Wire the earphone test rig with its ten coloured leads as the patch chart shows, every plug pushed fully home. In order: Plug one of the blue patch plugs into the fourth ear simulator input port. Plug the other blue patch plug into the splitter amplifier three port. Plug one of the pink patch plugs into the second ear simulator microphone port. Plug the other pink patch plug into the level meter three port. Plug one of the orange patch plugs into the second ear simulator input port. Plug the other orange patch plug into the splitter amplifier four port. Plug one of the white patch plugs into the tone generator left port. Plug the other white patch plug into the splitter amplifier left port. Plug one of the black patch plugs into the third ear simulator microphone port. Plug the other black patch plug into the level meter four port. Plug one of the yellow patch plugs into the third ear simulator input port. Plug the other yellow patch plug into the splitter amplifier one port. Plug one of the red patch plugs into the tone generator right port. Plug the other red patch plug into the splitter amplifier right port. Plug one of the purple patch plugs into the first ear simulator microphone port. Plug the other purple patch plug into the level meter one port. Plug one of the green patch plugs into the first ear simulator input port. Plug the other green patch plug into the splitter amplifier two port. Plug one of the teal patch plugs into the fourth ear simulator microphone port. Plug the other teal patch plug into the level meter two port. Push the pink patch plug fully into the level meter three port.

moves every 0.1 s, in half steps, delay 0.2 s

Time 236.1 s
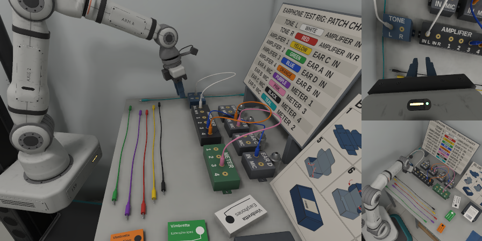C532 R497600450518598506531500405020e405511412

R485502505496532521500
R485504505498532521500
R487506505500532520500
R486504503499532518500
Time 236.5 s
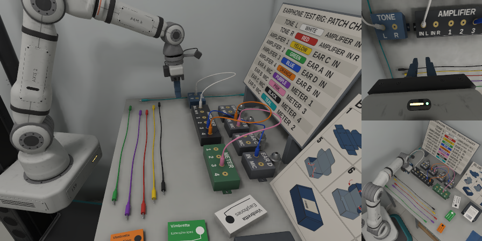C532 R494600451503600500508500400020e411513415

R487504505501532518500
R487504505504534520500
R486506503504534520500
R487504505506532519500
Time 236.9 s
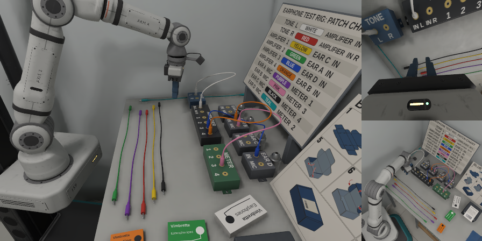C532 R491601452489599502483500401020e415515416

R485504505507532517500
R486506503507532517500
R486504503507532517500
R487504505510534519500
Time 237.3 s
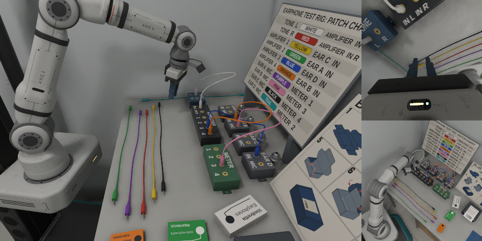C532 R488602453477597511459500409020e418516415

R487504505511534516500
R486504503511532516500
R486504503513532514500
R487506505513532514500
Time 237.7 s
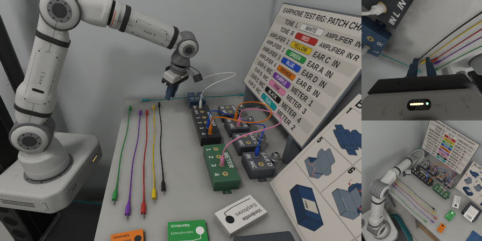C532 R485603454470593522440500420020e419517414

R487504505515532514500
R487504505514534512500
R484504503516534511500
R485504505516532511500
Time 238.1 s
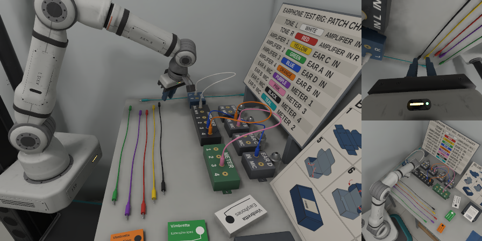C532 R483604454468586539423500437020e419516411

R487504505518532509500
R487504505518532507500
R486504503518532507500
R486504503518532507500
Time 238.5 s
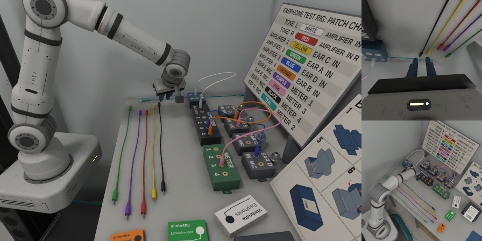C532 R479605455475577559408500461020e414514406

R487504505517532505500
R489502504517528503500
R491502504513522502500
R494502501508516500500
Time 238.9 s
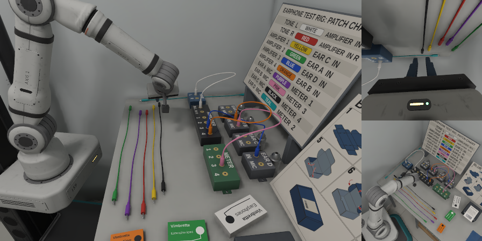C532 R476606456487568573401500483020e409511404

hold
R500500500502502500500
hold
hold
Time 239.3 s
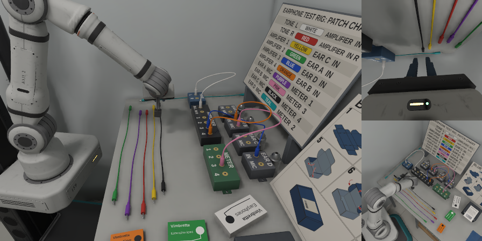C532 R476606456493565576400500490020e407511403

hold
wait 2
R493514518
R489528537
R489540551500502500500
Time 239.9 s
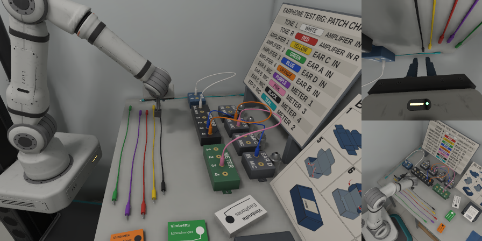C532 R475608457493565576400500490020e407511404

R490544557
R494542552
R495536540
R499528525
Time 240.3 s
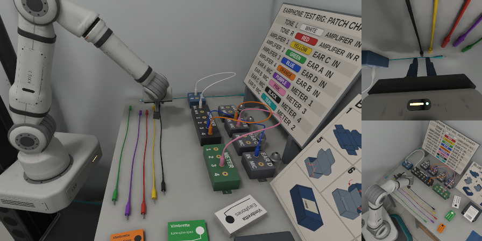C532 R473616468493565576400500491020e411512407

R498522513
R499512506
R498508502500500500480
hold
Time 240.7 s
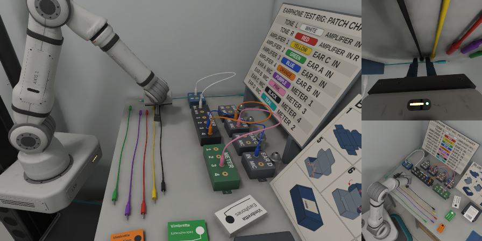C532 R473621472493565576400500491020e415514410

hold
hold
hold
hold
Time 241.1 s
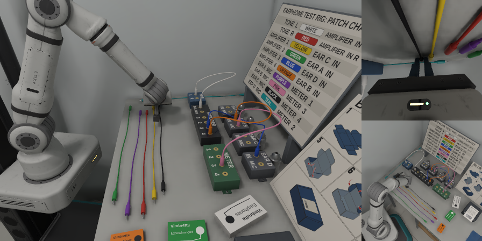C532 R472621472493564576400500491011e415514410

hold
hold
hold
hold
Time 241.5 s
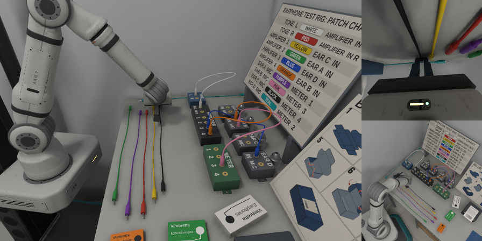C532 R472621472493564576400500491010e415514410

hold
R507484497496496499500
R510462490489492498500
R509442482483484497500
R510440476477476496500
R517452462473472495500
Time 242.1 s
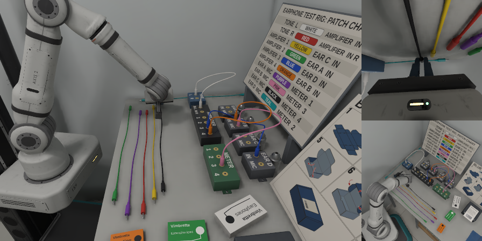C532 R474615471490568573401500486010e411513409

R523462451472472493500
R528470444474474491500
R529476440474474491500
R531478437474472491500
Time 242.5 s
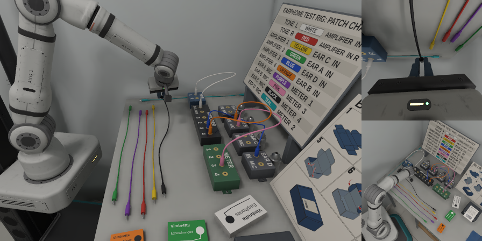C532 R478605462481581555406501467010e410512409

R531478437475472488500
R531478439475472486500
R529476440477472484500
R529476440477472484500
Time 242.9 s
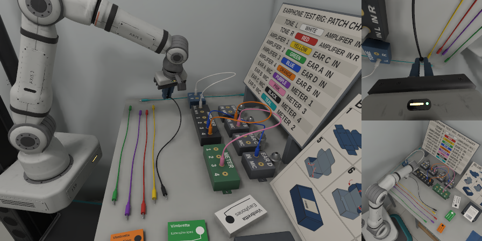C532 R484600449479591535415500448010e412513408

R529476438479472484500
R531478437478472482500
R531478437480472479500
R529476440482472479500
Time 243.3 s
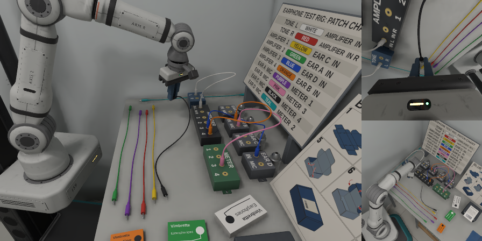C532 R491595436485598516427500431010e411513407

R529478440482472479500
R531478439482472479500
R529478440483474477500
R529478438487474476500
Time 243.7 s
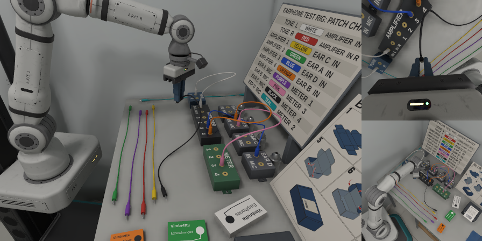C532 R497591424497600502441500419010e409512406

R529476438487472476500
R531476437487472474500
R531478439489472474500
R529478440491472473500
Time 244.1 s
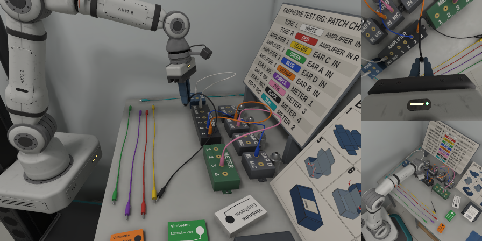C532 R504586411515599493459500409010e404510403

R530478441493472473500
R532478445495472472500
R537482448495474472500
R543486459497474472500
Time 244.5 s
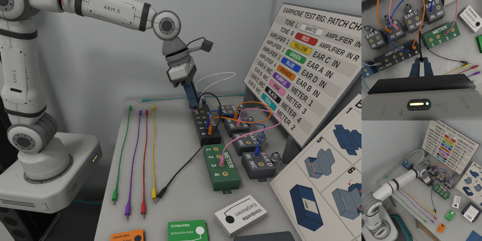C532 R511581398536593493480500402010e398508400

R550492472499472474500
R569500487499474474500
R588506502499478476500
R600510510499486486500
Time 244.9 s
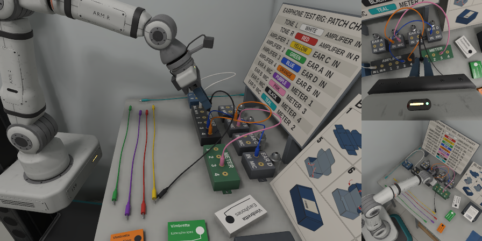C532 R520578389554584500500500400010e397508398

R604516511
R590536512
R569558509
R540574505502500498500
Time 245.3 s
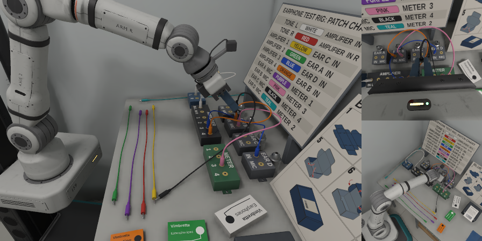C532 R543582390563578506511499401010e417515395

R519582503
R504570501
R500550502
R500526500
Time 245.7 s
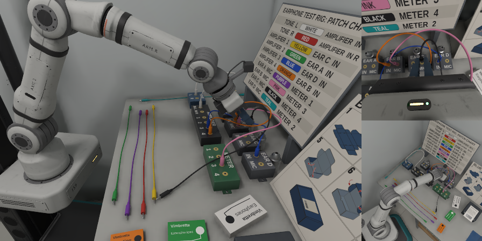C532 R550596391563577507511500401010e425519395

R500508500
hold
hold
hold
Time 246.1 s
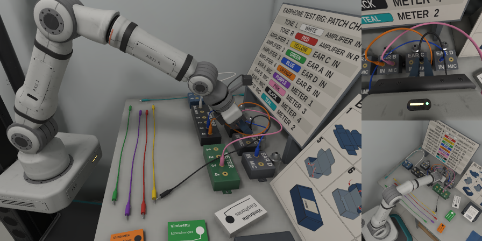C532 R551603391563577507511500401010e428520395

hold
hold
R503508504
R507518505
R505520505
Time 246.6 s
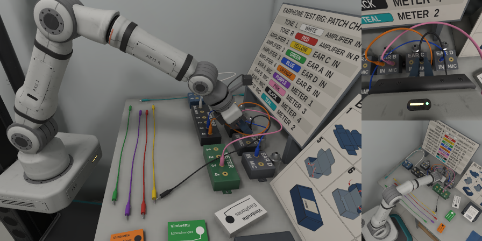C532 R551603391563577507511500401010e428521395

R502514502
R500510500
R500514500
hold
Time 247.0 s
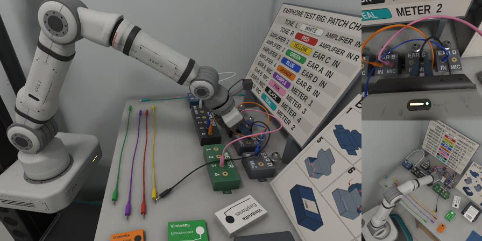C532 R551606392563577507511500401010e430522395

hold
hold
R500512500
R500520500
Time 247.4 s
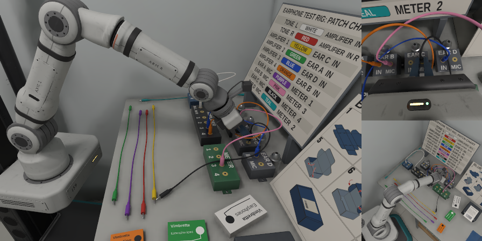C532 R551607392564577506510500401010e430522395

R500526500
R498526500
R500530502
R500534502
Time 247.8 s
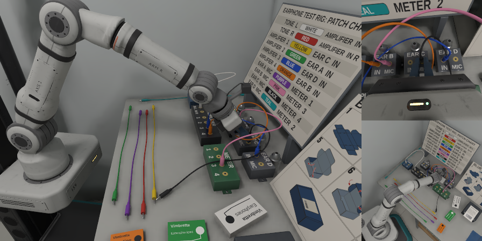C532 R551609392565576506510500401010e430522395

hold
R500528502
hold
hold
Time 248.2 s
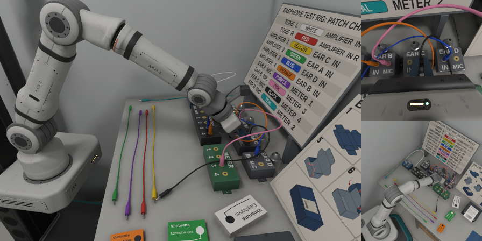C532 R551610392566575506510499401010e431522395

R500514502
R500502502
R500500502
R498500502500500502510
hold
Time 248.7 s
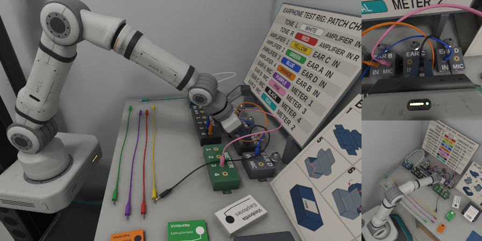C532 R552610392564577506510500401010e431523395

hold
hold
hold
hold
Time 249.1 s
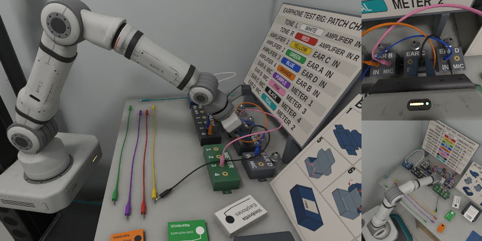C532 R551610392564577506510500401020e431522395

R485482497
R469462496500498502500
R450448495498494511500
R440448493496490521500
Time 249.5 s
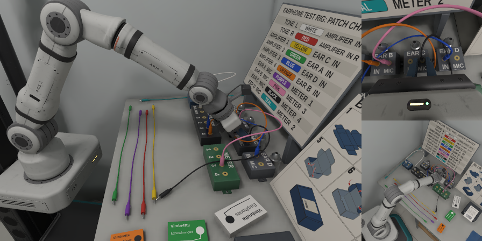C532 R550609392563577506510500401020e429522395

R431444493495486529500
R425442492494484534500
R425444492493484536500
R425446492493484536500
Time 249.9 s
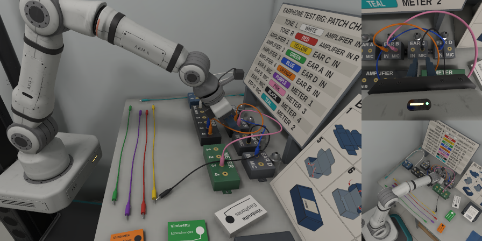C532 R536596390550586509519499402020e418515395

R423448490490484534500
R420452487490484534500
R418458485488484535500
R417464481488484535500
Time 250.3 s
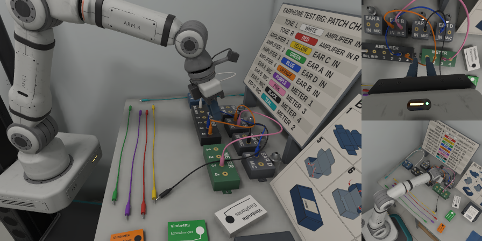C532 R520584388526596508531499405020e413513395

R413472480486482535500
R412478478484482534500
R412482478484484534500
R416484477484484532500
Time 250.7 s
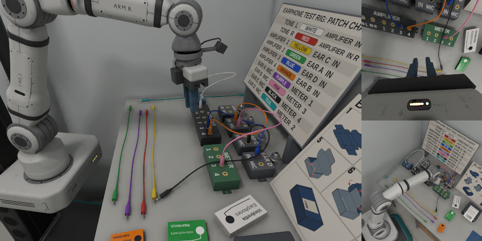C532 R502578384501600500543500410020e408511396

R430494476484484532500
R447500479482482532500
R468514484480482532500
R487522484479484530500
